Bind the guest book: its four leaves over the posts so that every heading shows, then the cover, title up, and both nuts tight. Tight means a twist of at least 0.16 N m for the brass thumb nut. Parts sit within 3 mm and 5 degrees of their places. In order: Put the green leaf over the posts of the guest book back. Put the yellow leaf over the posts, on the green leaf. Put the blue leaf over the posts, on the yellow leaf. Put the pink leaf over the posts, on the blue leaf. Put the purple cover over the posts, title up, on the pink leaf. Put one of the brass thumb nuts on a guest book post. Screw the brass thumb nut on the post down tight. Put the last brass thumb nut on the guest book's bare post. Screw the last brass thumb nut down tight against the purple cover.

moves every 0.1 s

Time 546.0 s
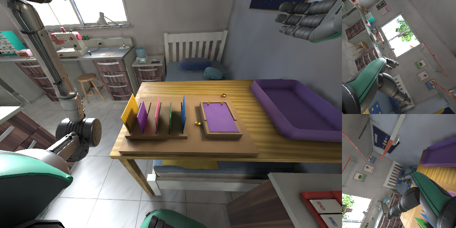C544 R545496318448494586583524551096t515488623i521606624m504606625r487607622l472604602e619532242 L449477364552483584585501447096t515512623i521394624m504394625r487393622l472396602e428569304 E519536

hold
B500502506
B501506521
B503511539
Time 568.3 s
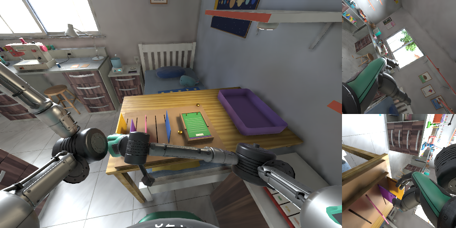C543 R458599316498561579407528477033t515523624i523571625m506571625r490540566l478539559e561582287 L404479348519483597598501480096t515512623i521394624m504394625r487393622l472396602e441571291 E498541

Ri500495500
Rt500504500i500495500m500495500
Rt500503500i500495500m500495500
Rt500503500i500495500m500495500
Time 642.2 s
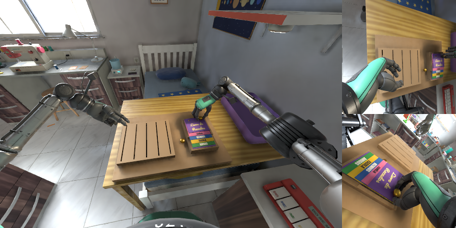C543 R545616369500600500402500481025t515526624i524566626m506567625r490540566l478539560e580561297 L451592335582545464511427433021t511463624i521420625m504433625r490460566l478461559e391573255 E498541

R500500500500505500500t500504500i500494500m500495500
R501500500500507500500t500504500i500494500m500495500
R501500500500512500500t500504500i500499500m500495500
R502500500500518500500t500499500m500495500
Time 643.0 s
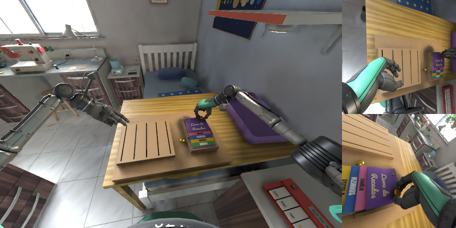C543 R546616369501600500415500553018t513530624i524562626m506562626r490540564l479539558e598568283 L451592335582545464511427433021t511463624i521420625m504433625r490460566l478461559e391573255 E498541

R499501497500548500500t504513497m499493497r500500497
R499501497500547500500i498491497r500500497l501500498
R498501497500547500500l500500498
R499501497500548499500i498490497m500492497r500500497l500500498
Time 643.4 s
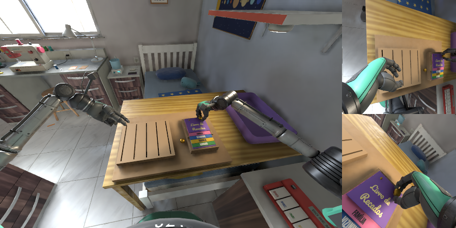C543 R545616369500600500469500595017t514531624i524563626m506562625r491540561l479539555e603571276 L451592335582545464511427433021t511463624i521420625m504433625r490460566l478461559e391573255 E498541

R499500498500548499500l500500498
R499500498500549499500r500500497l500501498
R498500498500549499500
R499500499499548499500m500493497r499501498l500501498e464510519
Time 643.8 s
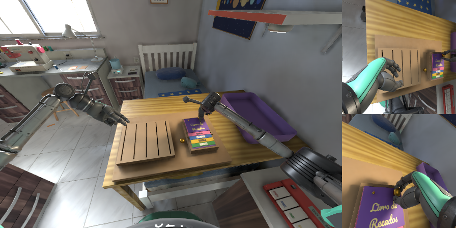C543 R545616369499600501539500592017t515530624i524563626m506562625r491540558l479540553e594577279 L451591335582545464511427433021t511463624i521420625m504433625r490460566l478461559e391573255 E498541

R500500501499548499500
R501500502499545499500
R501500501500529499500t502513496m500495498r500501499l500501499
hold
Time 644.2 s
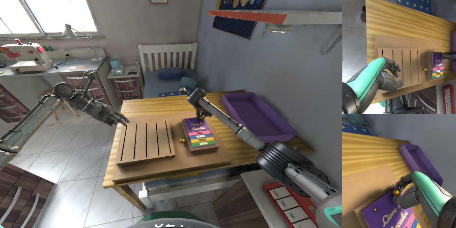C543 R545616369499600501579500561017t515529625i524561626m506561625r490541556l478541551e580578286 L451591335582545464511427433021t511463624i521420625m504433625r490460566l478461559e392573255 E498541

R501500499499502499500
Rr500502499
hold
Rt502510498i499493498m500496499r500501500
R500500500500499500500t501503499i500498499m500499499r500499500
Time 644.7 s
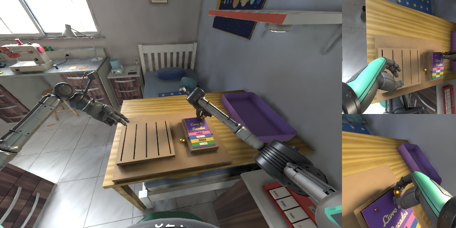C543 R545616369500600500579500561018t515529624i524561626m507561625r490543556l478542551e579578287 L451591335582545464511427433021t511463624i521420625m504433625r490460566l478461559e391573255 E498541

R500499500500498500500t500499500i500501500m500501500
R500499500500496500500t500499500r500499500
R499499500500493500500t500499500i499502500m500502500
R498499499500486500500t500498500i500502500m500503500
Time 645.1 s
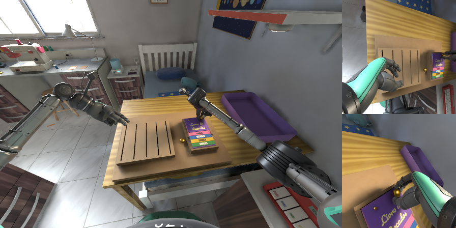C543 R545615369500600500574500567022t515527625i524564626m507563625r490542556l478542551e580578286 L451591335582545464511427433021t511463624i521420625m504433625r490460566l478461559e391573255 E498541

R498499498500478500500t500495500i500507500m500506500r500499502l500499501e521497492
R499500497500464500500t500494500i500510499m500508500r500499504
R500500497500451501500t500497500l501498505
R501500498500445501500i499503499r500499506l501499504
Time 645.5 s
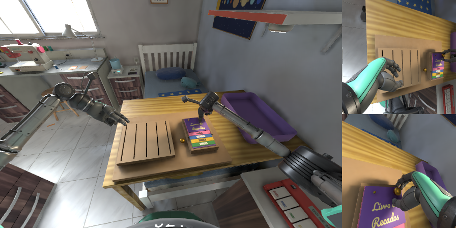C543 R545616368500600500524500597036t515522625i524574625m507571625r490541560l478540554e593577280 L451591335582545464511427433021t511463624i521420625m504433625r490460566l478461559e391573255 E498541

R502499499500445501500i500499500
R503499500500447501500i500498500r500500504l500500502
R503499501500450501500r500500502e518479499
R502499502500452501500i500499500r500500502l500500502
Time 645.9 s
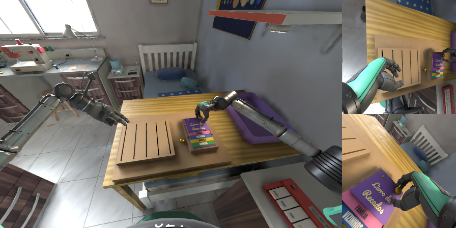C543 R545616368502600499450501587035t515522625i524572625m507572625r490540564l478540557e603570277 L451591335582545464511427433021t511463624i521420625m504433625r490460566l478461559e391573255 E498541

R502498503500453502500l500500502
R502499503500452502500
R501499503500450501500
R500499503500449501500l501500501
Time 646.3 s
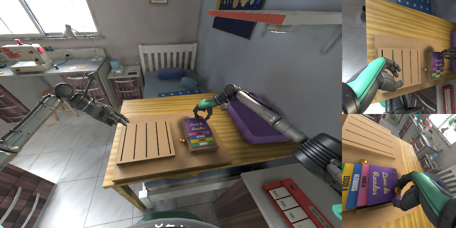C543 R546616369501600500405501532035t515522625i524572625m507572625r490540566l478540559e598567284 L451591335582545464511427433021t511463624i521420625m504433625r490460566l478461559e391573255 E498541

R498499502500451501500
R496499502500454500500
R496499500500468500500
R498499499500486500500
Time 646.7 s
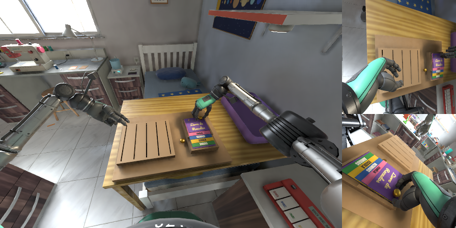C543 R545615369499600500403499478035t515522625i524571625m507572625r490540566l479540559e580560297 L451592335582545464511427433021t511463624i521420625m504433625r490460566l478461559e392573255 E498541

hold
hold
hold
hold
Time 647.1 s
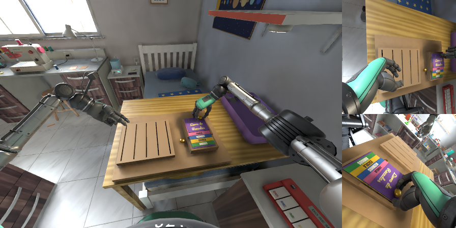C543 R545615370500600500403499477035t515522625i524571625m507572625r490540566l479540559e578560298 L451591335582545464511427433021t511463624i521420625m504433625r490460566l478461559e391573255 E498541

R499500501500501499500t500505500i500496500m500496500
R499500501500502500500t500506500i500495500m500495500
R499500500501503500500i500495500m500495500
R499500500500505500500t500505500i500494500m500495500
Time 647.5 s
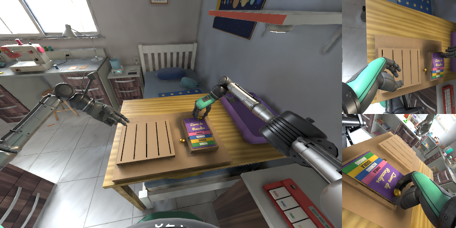C543 R544616370500600500402500480024t515527625i524566626m507566625r490540566l479540559e579560297 L451591335582545464511427433021t511463624i521420625m504433625r490460566l478461559e391573255 E498541

R500500500500506500500t500505500i500495500m500495500
R500500500500507500500t501500500i500494500m500495500
R501501500500512500500t500499500i500499500m500495500
R502501500500518500500m500494500
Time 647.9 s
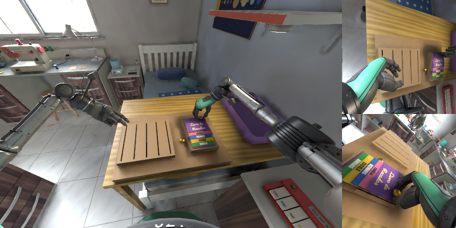C543 R545616370500600500400500495020t514527625i524563626m507561626r490540566l479540559e584562295 L451592335582545464511427433021t511463624i521420625m504433625r490460566l478461559e391573255 E498541

R503500499500530500500t501503499i499497499m500499499e534511477
R503500498500541500500t501509498i499494499m499498499
R502500497500547500500t502514497i499493498m499497498r500500497l500500497
R500500498501548500500t503515496i499492497m499494497
